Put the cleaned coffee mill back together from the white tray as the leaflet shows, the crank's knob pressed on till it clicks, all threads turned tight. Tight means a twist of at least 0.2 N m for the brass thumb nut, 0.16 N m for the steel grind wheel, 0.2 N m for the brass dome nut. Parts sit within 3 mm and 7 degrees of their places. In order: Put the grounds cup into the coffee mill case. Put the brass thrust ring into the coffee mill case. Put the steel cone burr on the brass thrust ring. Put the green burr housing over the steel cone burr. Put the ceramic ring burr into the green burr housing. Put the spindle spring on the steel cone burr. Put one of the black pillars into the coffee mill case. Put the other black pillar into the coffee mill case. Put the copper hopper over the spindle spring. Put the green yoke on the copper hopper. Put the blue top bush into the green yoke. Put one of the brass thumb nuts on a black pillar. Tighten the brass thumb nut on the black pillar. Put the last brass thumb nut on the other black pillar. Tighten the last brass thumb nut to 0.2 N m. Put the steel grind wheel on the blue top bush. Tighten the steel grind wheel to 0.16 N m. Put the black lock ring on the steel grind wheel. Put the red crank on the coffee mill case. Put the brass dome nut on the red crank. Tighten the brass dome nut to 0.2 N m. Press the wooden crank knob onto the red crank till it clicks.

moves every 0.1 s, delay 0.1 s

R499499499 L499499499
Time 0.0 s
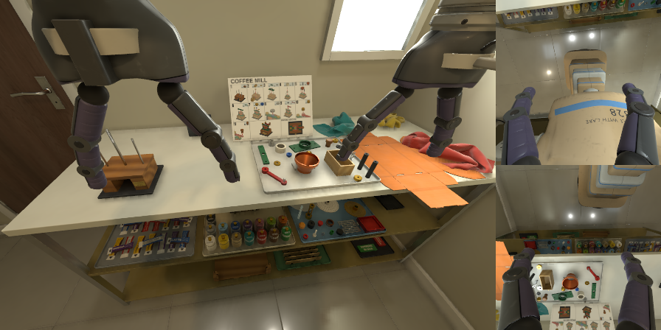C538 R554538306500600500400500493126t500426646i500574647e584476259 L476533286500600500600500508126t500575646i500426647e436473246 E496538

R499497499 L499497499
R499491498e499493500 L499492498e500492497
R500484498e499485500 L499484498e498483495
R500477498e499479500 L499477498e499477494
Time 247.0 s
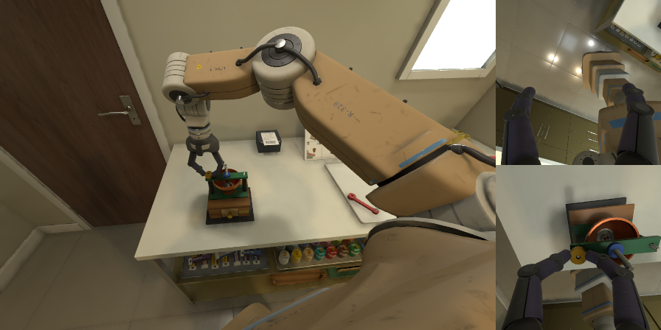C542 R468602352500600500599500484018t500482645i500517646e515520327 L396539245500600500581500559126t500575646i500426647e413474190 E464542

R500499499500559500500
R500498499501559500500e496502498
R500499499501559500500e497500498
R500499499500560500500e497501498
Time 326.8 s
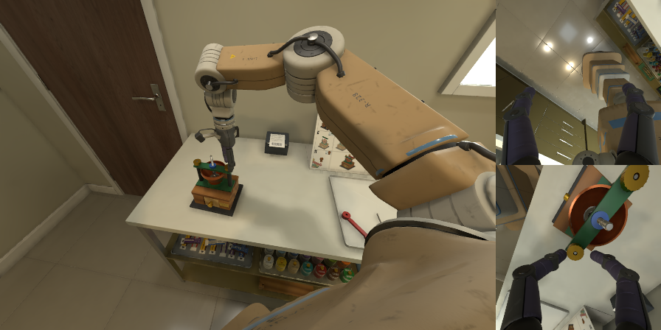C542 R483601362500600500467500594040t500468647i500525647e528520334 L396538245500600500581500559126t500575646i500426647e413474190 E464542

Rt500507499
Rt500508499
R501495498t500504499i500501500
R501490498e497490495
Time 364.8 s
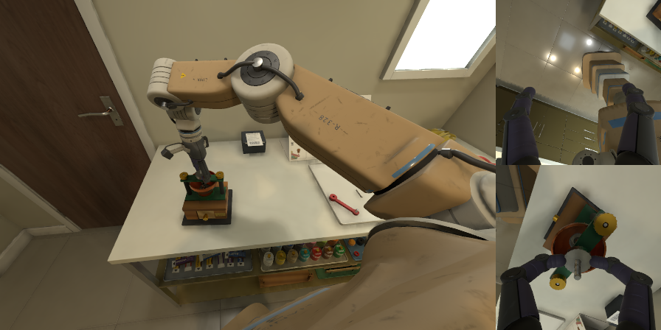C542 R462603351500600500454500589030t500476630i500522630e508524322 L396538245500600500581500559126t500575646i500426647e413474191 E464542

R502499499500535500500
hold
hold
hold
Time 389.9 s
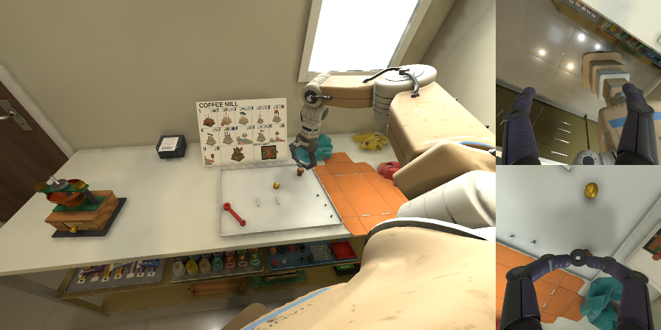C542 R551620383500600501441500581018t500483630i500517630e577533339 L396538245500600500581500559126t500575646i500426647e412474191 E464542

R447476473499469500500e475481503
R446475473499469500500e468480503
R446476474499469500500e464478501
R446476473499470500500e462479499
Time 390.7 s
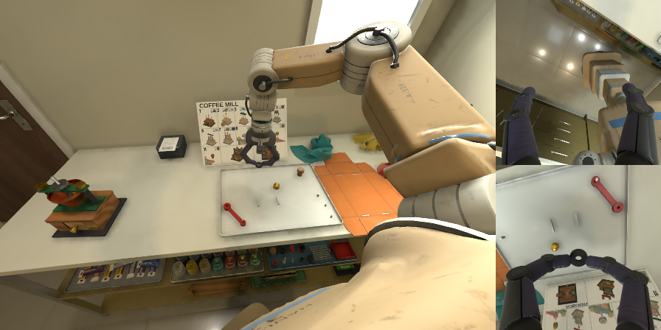C542 R507602362500600500400500509018t500483630i500517630e553516339 L396538245500600500581500559126t500575646i500426647e412474190 E464542

R448476475500475500500e452484483
R448477474500475500500
R450477475499476501500
R454479477499478501500
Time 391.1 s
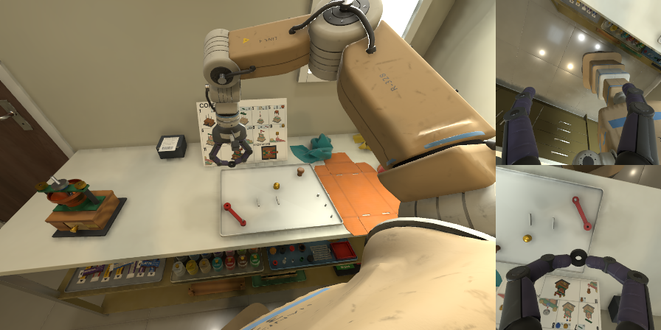C542 R484592352501600500404501472018t500483630i500517630e533509331 L396538245500600500581500559126t500575646i500426647e412474191 E464542

R463483482500482501500
R475488487500487501500
R488493493500493500500
hold
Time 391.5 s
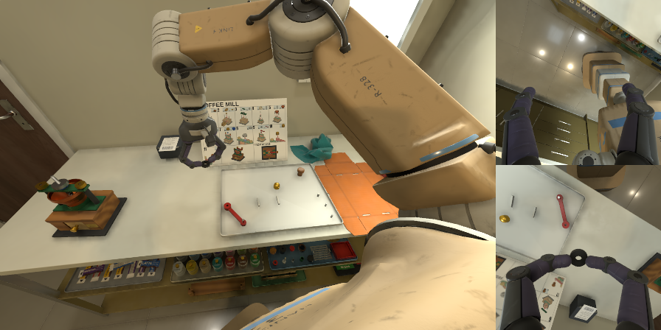C542 R468585345500600499415500448018t500483630i500517630e519506322 L396538245500600500581500559126t500575646i500426647e413474191 E464542

hold
hold
R502499499500500501500
hold
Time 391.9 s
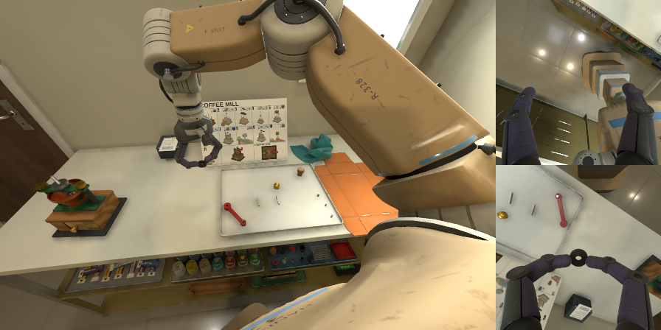C542 R467585344500600499416500446018t500483630i500517630e517506321 L396538245500600500581500559126t500575646i500426647e412474191 E464542

B502503499
B504510497
B508517495
B511524494
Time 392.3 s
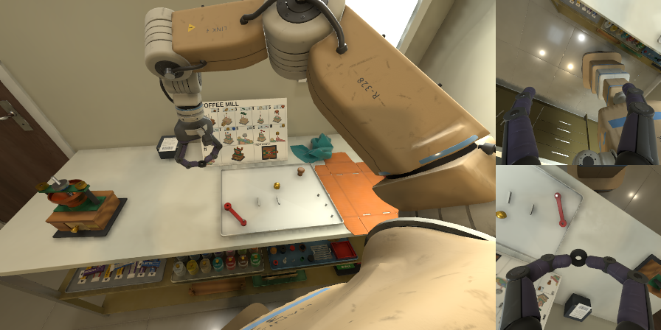C542 R467585344499600499416499446018t500483630i500517630e517506321 L396538245500600500581500559126t500575646i500426647e411474190 E464542

B515531492
B518537490
B521543489
B523549487
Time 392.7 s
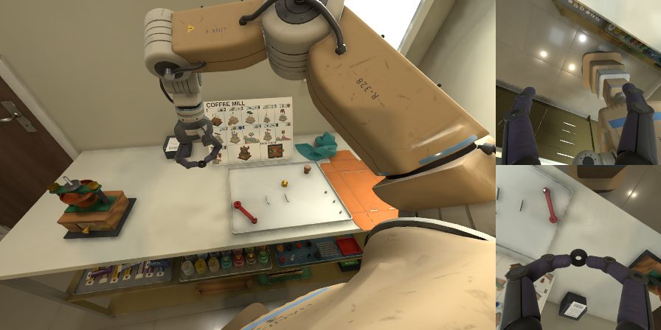C542 R467585344500600499416499446018t500483630i500517630e517506321 L396538245500600500581500559126t500575646i500426647e412474191 E464542

B525554486
B528558484
B530562484
B531564483
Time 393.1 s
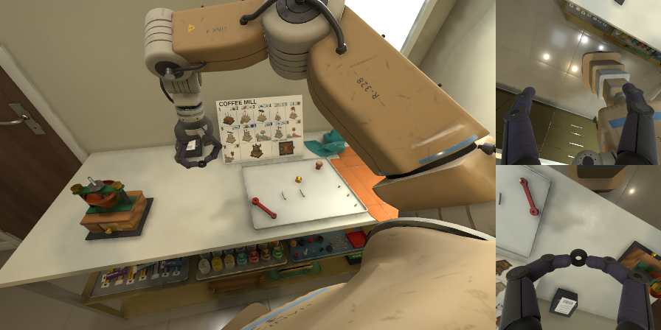C542 R467585344500600499416499446018t500483630i500517630e517506322 L396538245500600500581500559126t500575646i500426647e412474191 E464542

B532567482
B532566482
B533568482
B533567482
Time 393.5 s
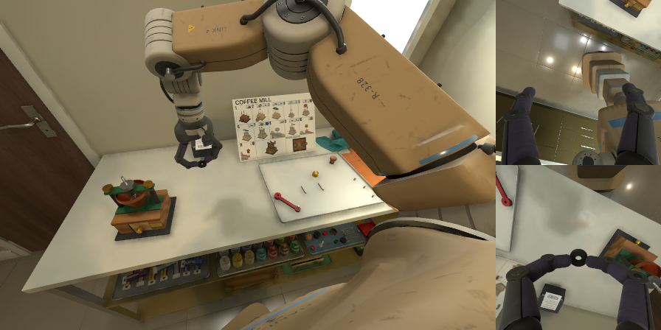C542 R467585344500600499416499446018t500483630i500517630e518506322 L396538245500600500581500559126t500575646i500426647e413474191 E464542

B531565483
B530563484
B530562484
B528557485
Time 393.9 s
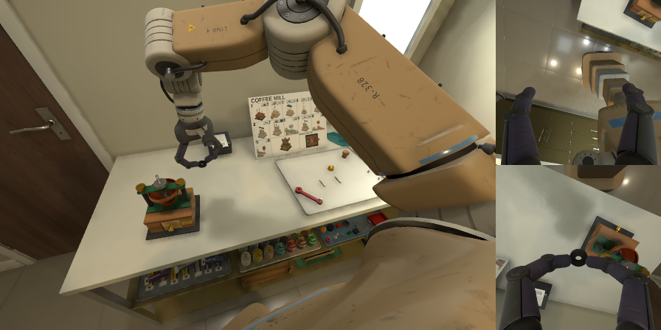C542 R467585344500600499416499446018t500483630i500517630e518506322 L396538245500600500581500559126t500575646i500426647e413474191 E464542

B526554485
B522547487
B520542489
B518538490
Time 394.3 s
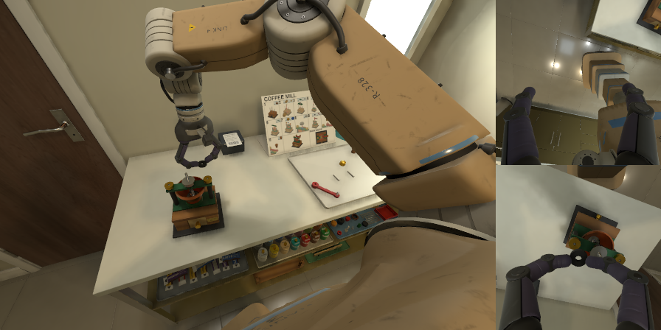C542 R468585344500600499416500446018t500483630i500517630e519506322 L396538245500600500581500559126t500575646i500426647e414474191 E464542

B514531492
B511524493
B508517495
B505509498
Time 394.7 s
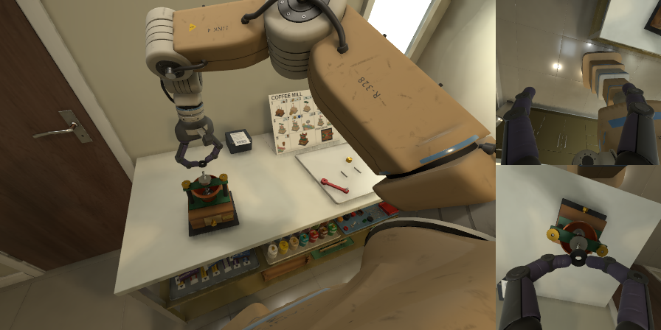C542 R468585344500600499416500446018t500483630i500517630e519506322 L396538245500600500581500559126t500575646i500426647e414474191 E464542

hold
hold
hold
hold
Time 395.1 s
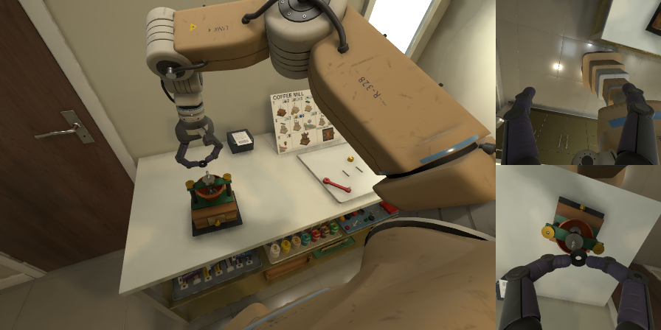C542 R467585344500600499416499446018t500483630i500517630e518506322 L396538245500600500581500559126t500575646i500426647e413474191 E464542

hold
hold
hold
hold
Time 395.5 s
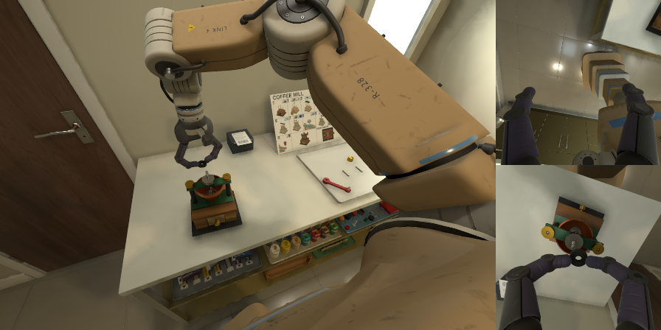C542 R467585344500600499416499446018t500483630i500517630e518506322 L396538245500600500581500559126t500575646i500426647e413474191 E464542

R505498502500501498500
R507497504500502496500
R505497503
hold
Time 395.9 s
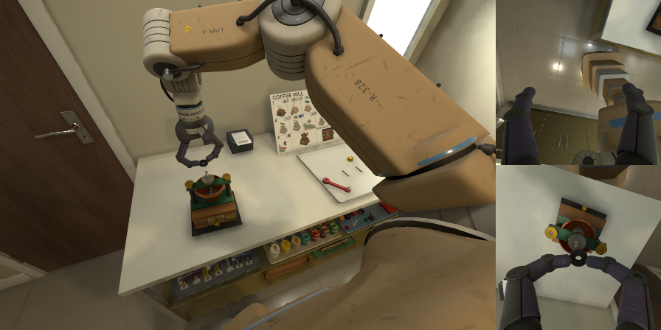C542 R468585345503600499415502447018t500483630i500517630e516506320 L396538245500600500581500559126t500575646i500426647e412474191 E464542

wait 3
R502499499
R503499499
hold
hold
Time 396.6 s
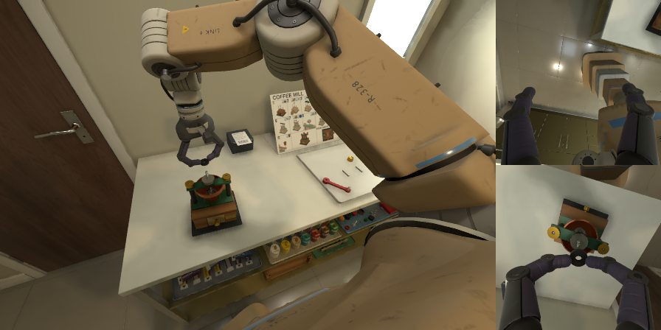C542 R469584345503600499415502447018t500483630i500517630e516506320 L396538245500600500581500559126t500575646i500426647e413474191 E464542

hold
R502508499500500499500
R502516499
R502519499
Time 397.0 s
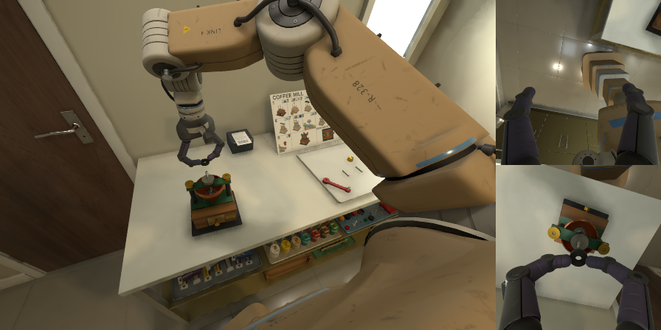C542 R469585346504600499415503447018t500483630i500517630e515507320 L396538245500600500581500559126t500575646i500426647e412474191 E464542

R502516500
R501511499
R501507499
R502503499t500507497i500488494
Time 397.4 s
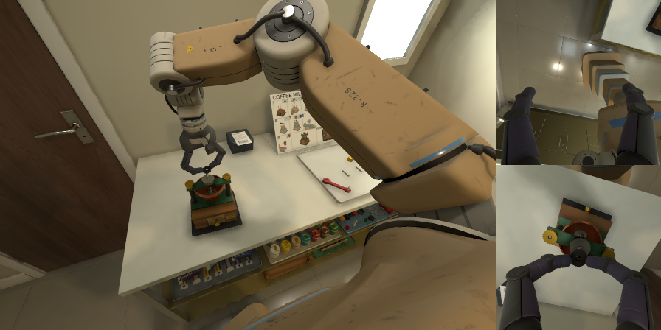C542 R469593345504600499415503447018t500483630i500517630e515511322 L396538245500600500581500559126t500575646i500426647e412474190 E464542

hold
R502499499
hold
R502501499
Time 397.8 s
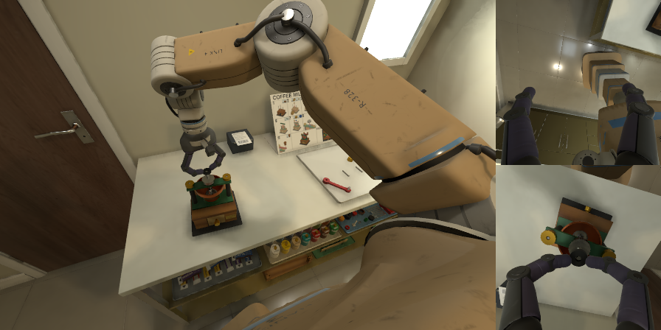C542 R469594346504600499415503447018t500483630i500517630e516511323 L396538245500600500581500559126t500575646i500426647e413474191 E464542

R502509499
R502516499
R502516499
R503511499
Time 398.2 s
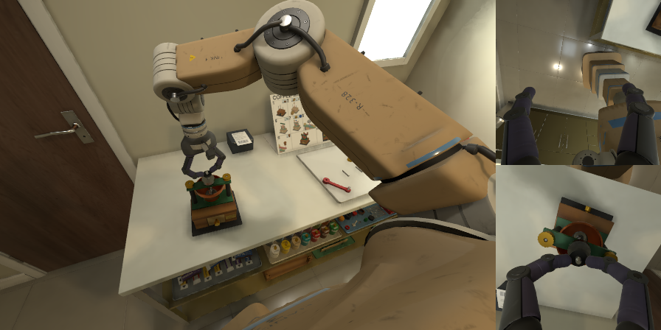C542 R469597346504600499415503447018t500483630i500517630e515513324 L396538245500600500581500559126t500575646i500426647e413474191 E464542

R503505499
hold
hold
R502499499t500505497i500491496
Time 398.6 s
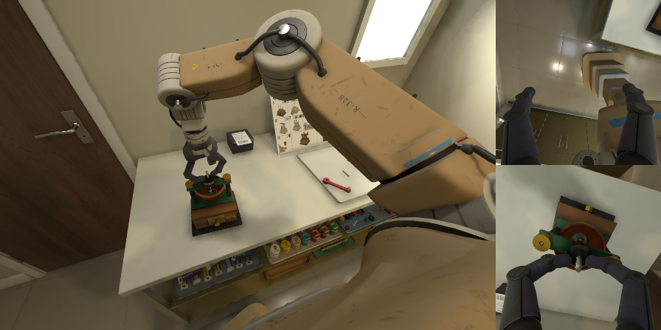C542 R469601345504600499415503447018t500483630i500517630e516515325 L396538245500600500581500559126t500575646i500426647e413474190 E464542

Rt500502499i500497499
Rt500499500i500501500
Rt500496500i500503500
R502499499t500494501i500505500
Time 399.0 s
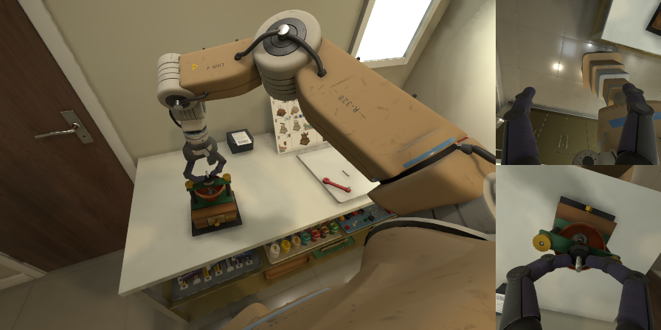C542 R469601346504600499415503447019t500482630i500518630e515515325 L396538245500600500581500559126t500575646i500426647e413474190 E464542

Rt500494500i500506500
hold
hold
Ri500501501
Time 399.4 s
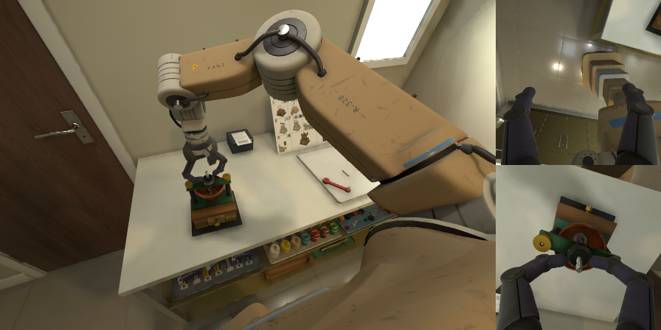C542 R469601346504600499415503447031t500476630i500524630e515515325 L396538245500600500581500559126t500575646i500426647e413474191 E464542

hold
R502498498
R507491491
R512485483
R516483477
R516486476
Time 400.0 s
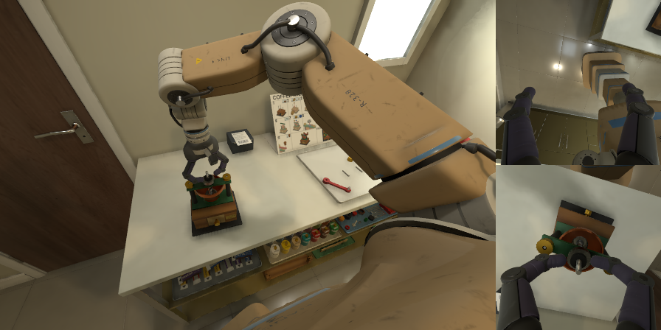C542 R471598342504600499415503447032t500476630i500524631e519513326 L396538245500600500581500559126t500575646i500426647e413474190 E464542

R511492484
R505497494
hold
hold
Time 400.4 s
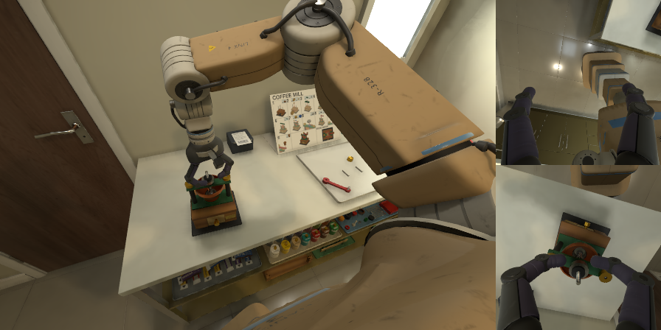C542 R475594336504600500415503447032t500476630i500524631e524509328 L396538245500600500581500559126t500575646i500426647e412474191 E464542

hold
Rt500494506i500506506
Rt500484513i500521515
Rt500463516i500538516
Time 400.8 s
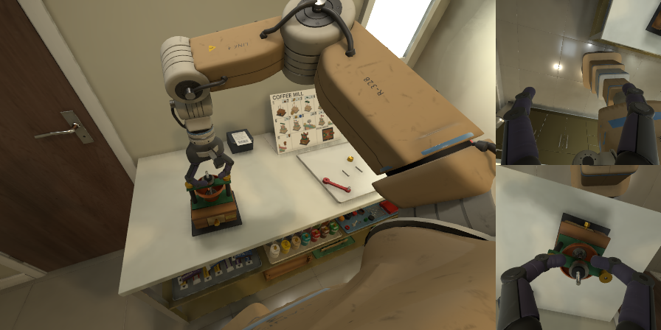C542 R475594336504600499415503447034t500474631i500525632e524509328 L396538245500600500581500559126t500575646i500426647e412474191 E464542

Rt500457510i500542509
hold
Rt500484499i500515499
hold
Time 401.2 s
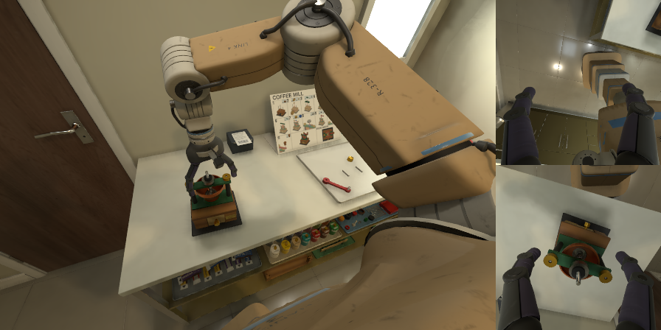C542 R475594336504600499415503447123t500430647i500569647e524509328 L396538245500600500581500559126t500575646i500426647e412474191 E464542

Rt500499499i500501500
R503499500500501500500t500506500i500494500
R513502502500506500500t500512500i500487500e509495502
R526506505500513500500t500512500e521495508
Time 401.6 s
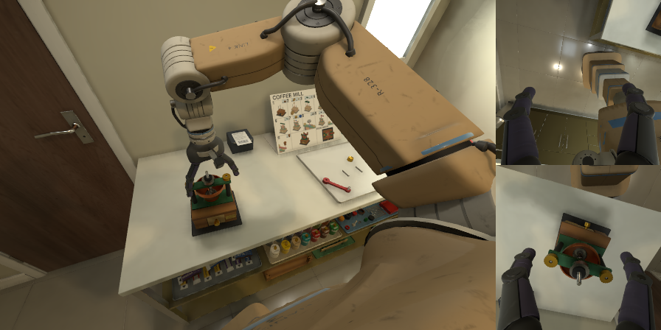C542 R476595336504600499414503448125t500429647i500570647e524510328 L396538245500600500581500559126t500575646i500426647e413474191 E464542

R542510508500520501500t500509499i500490499e537502517
R552513511500526501500t500506499i500490499e547509521
R558516512500529500500t500505500i500489500
R560516513500530500500t500505500i500488500
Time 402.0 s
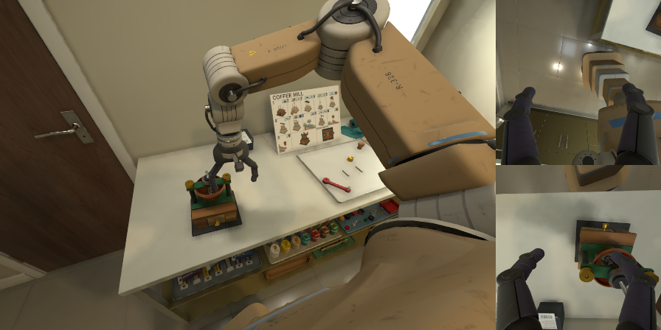C542 R493600340503600498403503477098t500441646i500556646e539510334 L396538245500600500581500559126t500575646i500426647e412474191 E464542

R558516513501529500500t500507500i500488500
R560516514501531500500t500508500i500488500
R558515516501530500500t500508500i500488500e552516500
R557515518500530500500t500508500i500488500e550516496
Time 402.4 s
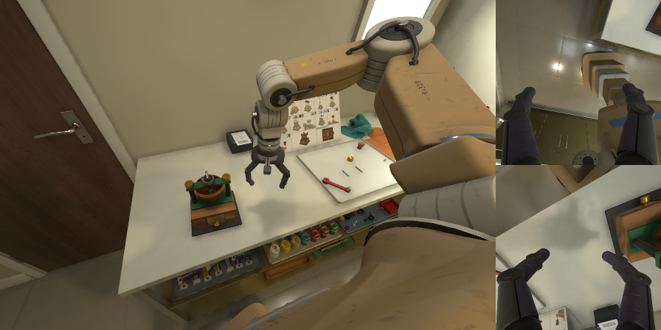C542 R520608347501600498403502526073t500451646i500541647e568518338 L396538245500600500581500559126t500575646i500426647e412474191 E464542

R555515520500529500500t500508500i500488500e545516493
R555516523501528500500t500508500i500495500e543520491
R553515525501525499500t500508500i500495500e535521491
R553515526501524499500t500512500i500497500e530519490
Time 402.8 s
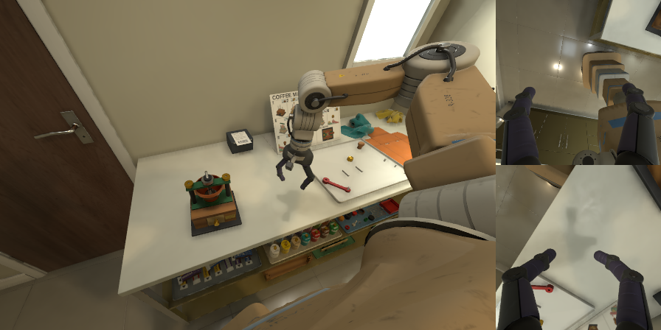C542 R540614356500600498419501558055t500459646i500531647e583524335 L396538245500600500581500559126t500575646i500426647e412474191 E464542

R551515528501523499500t500501500i500498500e523515491
R550515530502524499500t500504499i500491498e516512493
R548514532502523499500t500505500i500499500
R548514532501523499500t500506499i500494499
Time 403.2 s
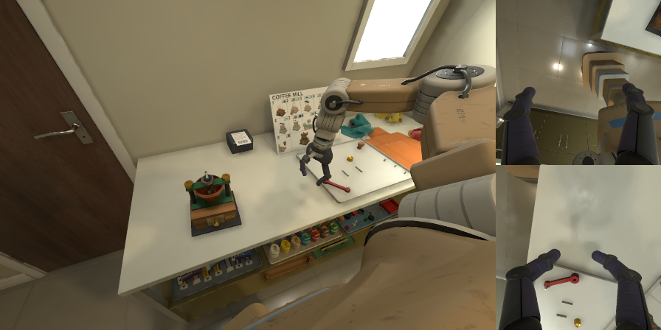C542 R562621368499600498444501583043t500466646i500526646e594531331 L395538245500600500581500559126t500575646i500426647e412474191 E464542

R547513532502522499500t500503500i500503501e496513504
R545512530502521499500t500502500e490514506
R535510524502517499500e487512508
R524506518502512499500e486511507
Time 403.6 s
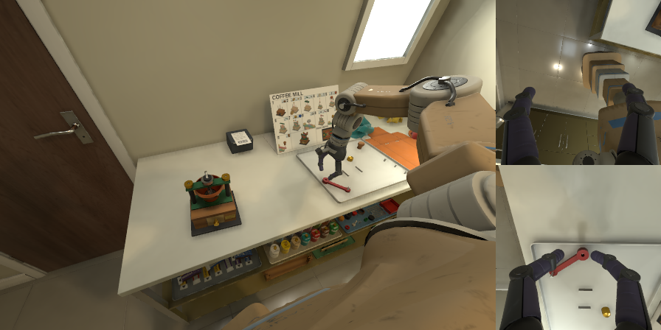C542 R581627380499600499472501596039t500471646i500527647e593536332 L395538245500600500581500558126t500575646i500426647e412474191 E464542

R511501510502506500500
R503499503501502500500
R499498499
hold
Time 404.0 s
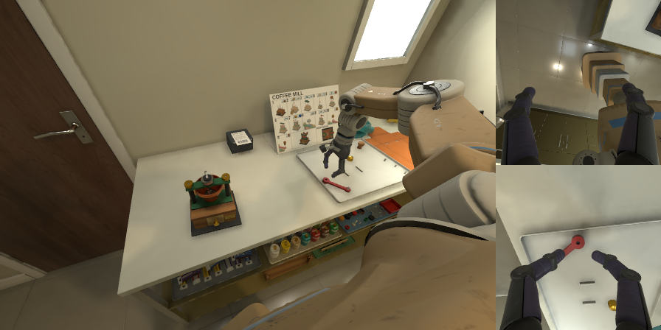C542 R586629384500600500481500598039t500472646i500528647e590539334 L395538245500600500581500559126t500575646i500426647e412474191 E464542

hold
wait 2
R498498498
R497497498
hold
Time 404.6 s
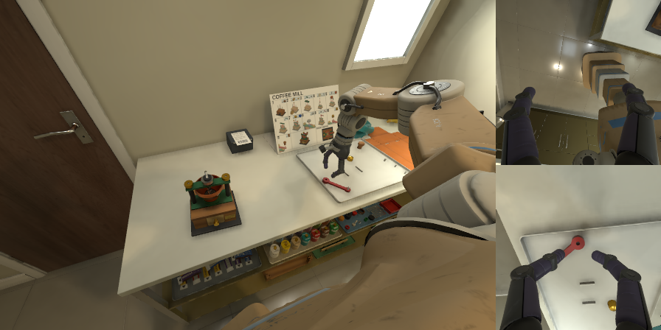C542 R586629384500600500480500598039t500472646i500528647e590539334 L395538245500600500581500559126t500575646i500426647e412474191 E464542

hold
R500500498
R500509498
R501519498
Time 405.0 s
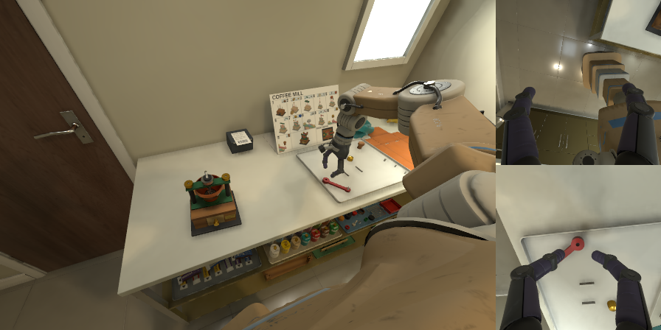C542 R585629384500600500480500598039t500472646i500528647e590539334 L395538245500600500581500559126t500575646i500426647e412474191 E464542

R501525498
R501524499
R501519499
R500512498
